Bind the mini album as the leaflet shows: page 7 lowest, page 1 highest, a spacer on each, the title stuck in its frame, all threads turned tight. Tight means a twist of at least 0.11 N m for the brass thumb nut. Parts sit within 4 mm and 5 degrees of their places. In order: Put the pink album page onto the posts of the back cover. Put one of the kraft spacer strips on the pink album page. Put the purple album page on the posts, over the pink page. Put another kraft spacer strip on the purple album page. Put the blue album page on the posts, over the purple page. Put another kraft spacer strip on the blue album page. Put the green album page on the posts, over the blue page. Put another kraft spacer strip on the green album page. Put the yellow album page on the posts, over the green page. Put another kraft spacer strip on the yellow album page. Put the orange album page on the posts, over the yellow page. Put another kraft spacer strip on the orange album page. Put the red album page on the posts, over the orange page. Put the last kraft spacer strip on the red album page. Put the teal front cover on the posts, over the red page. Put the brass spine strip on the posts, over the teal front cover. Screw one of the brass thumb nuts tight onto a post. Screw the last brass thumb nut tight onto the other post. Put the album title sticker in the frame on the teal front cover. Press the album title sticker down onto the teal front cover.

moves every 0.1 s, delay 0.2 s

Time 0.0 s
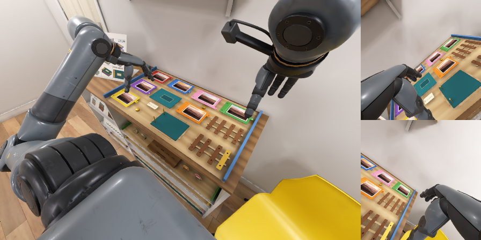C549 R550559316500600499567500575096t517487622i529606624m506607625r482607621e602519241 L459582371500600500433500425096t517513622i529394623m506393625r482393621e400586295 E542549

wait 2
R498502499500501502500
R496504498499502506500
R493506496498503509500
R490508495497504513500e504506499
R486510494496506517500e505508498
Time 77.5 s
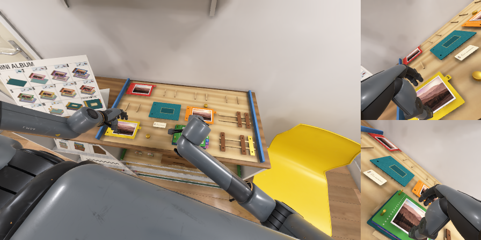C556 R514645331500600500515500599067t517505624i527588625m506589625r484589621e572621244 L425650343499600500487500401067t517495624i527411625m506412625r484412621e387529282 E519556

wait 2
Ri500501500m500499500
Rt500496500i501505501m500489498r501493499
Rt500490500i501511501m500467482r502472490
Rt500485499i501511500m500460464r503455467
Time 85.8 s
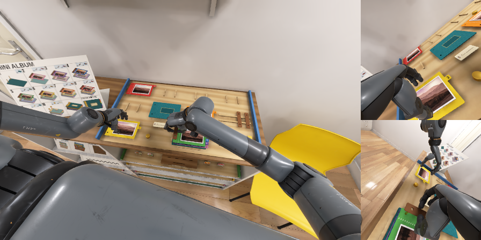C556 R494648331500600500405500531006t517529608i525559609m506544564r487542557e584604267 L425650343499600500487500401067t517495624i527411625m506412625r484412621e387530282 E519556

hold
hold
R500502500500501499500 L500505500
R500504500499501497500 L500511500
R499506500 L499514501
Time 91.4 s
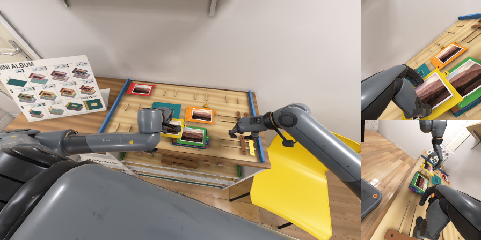C556 R569641318500600500405500531016t517524608i526569609m506543575r487541567e620587231 L488640335499600500487500401057t517489624i527417625m506413625r484420621e394589286 E519556

R509528499 L550501494e547526520
R501519500 L539505495e538518513
R499510500 L526507496
R498505500 L513508497
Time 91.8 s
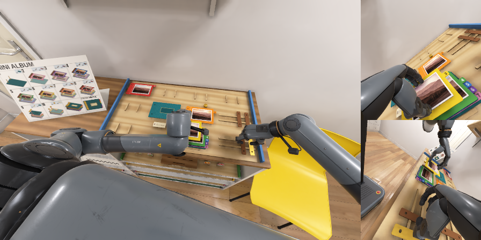C556 R577653317499600500405499530016t517524608i526569609m506543575r487541567e619588227 L509640332499600500487500401057t517489624i527417625m506413625r484420621e414604296 E519556

L504507499
R500500500
L500502500
hold
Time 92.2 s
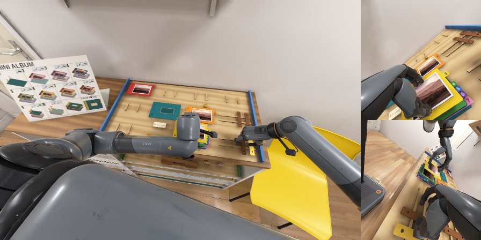C556 R577655317499600500405499530016t517524608i526569609m506543575r487541567e619590228 L515643331499600500487500401057t517489624i527417625m506413625r484420621e422607298 E519556

hold
hold
R500505500 L500503500
R500511500 L500506499501500499500
R500514500 L500507499
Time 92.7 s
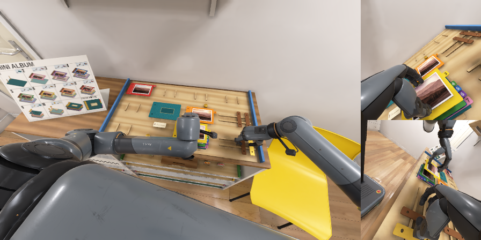C556 R577655317499600500405499530016t517524608i526569609m506543575r487541567e619589228 L515644331500600500487500401057t517489624i527417625m506413625r484420621e422607297 E519556

R500512500 L500506500
R500509500 L500506500
R500505500 L500506500
L499507500
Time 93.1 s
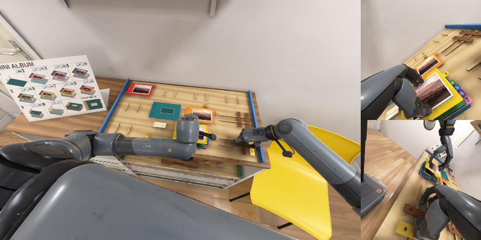C556 R578660317499600500405499530016t517524608i526569609m506543575r487541567e618592229 L515646331500600501487501401057t517489624i527417625m506413625r484420621e421608296 E519556

L499508499
L500508499
L501508500
L500506501
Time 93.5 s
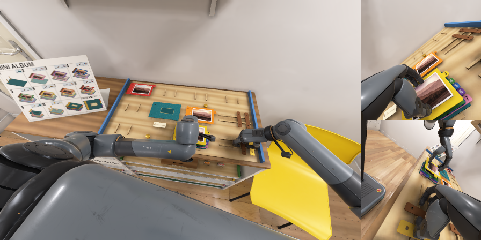C556 R577661317499600500405499530016t517524608i526569609m506543575r487541567e617592229 L515650331500600501487501401057t517489624i527417625m506413625r484420621e421608295 E519556

L500504500
hold
hold
hold
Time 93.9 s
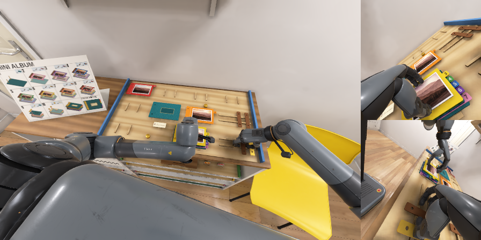C556 R577661317499600500405499530016t517524608i526569609m506543575r487541567e617592229 L515652331500600501487501401057t517489624i527417625m506413625r484420621e421609295 E519556

Rt500506500i499495500 Lt501491500m500505499r500499500
Lt500497500i500501500m500502499r500496500
Ri499495500 Lt500503500i500496500m500499499r499493500
Ri499495500 Lt500506500i500495500m500498500r499492500
Ri499495500 Lt500507500i501495500m500498500
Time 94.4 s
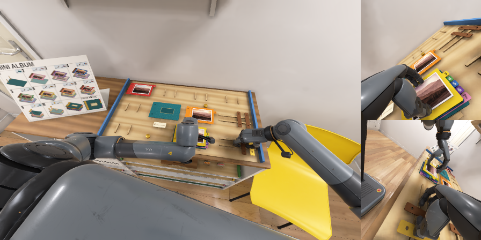C556 R578661317499600500405499530010t517528608i526565609m506543575r487541567e617592229 L515652331500600501487501401057t517489624i527417625m506413625r484419621e421609295 E519556

Ri499495500 Lt500505500
Rt500502500i499495500 Lt500502500
Rt500499499i500498499
R500501500t501503497i500496497m500500498r500500499
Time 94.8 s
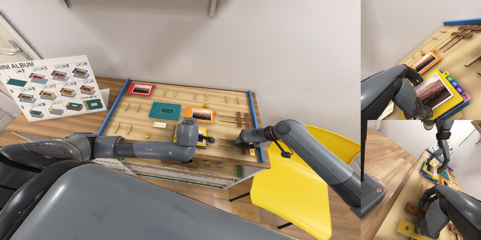C556 R577661317499600500405499530006t517530608i525560610m506543575r487541567e617592229 L515652331500600501487501401067t517495624i527412625m506411625r484411621e421609295 E519556

Rt501506496i499494495m500500497r500500497 Lt500499500
Rt501508497
Rt501508497i499492496m500500497r500500497
Rm500500497r500500497
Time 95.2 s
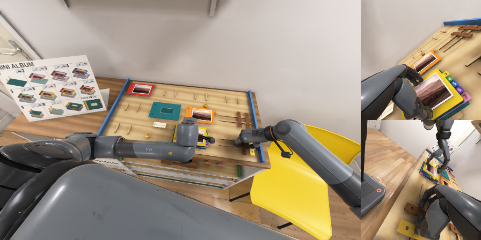C556 R577661317499600500405499530006t517529607i525559609m506544573r487541565e617592229 L515652331500600501487501401067t517495624i527412625m506411625r484411621e421609295 E519556

Rm500500497
Rm500500497r500500497
R500498500 L499494500
R500495500m500500497r500500497 L499483501e500496507
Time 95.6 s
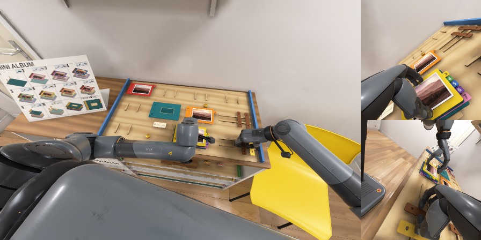C556 R577661317499600500405499530006t517529608i525559609m506544569r487541561e617592229 L515652331500600501487501401067t517495624i527412625m506411625r484411621e421609295 E519556

R500488500 L493474507e495491509
R499479500m500500497r500501498 L482469517
R492471501 L471474526
R479465503 L464486533
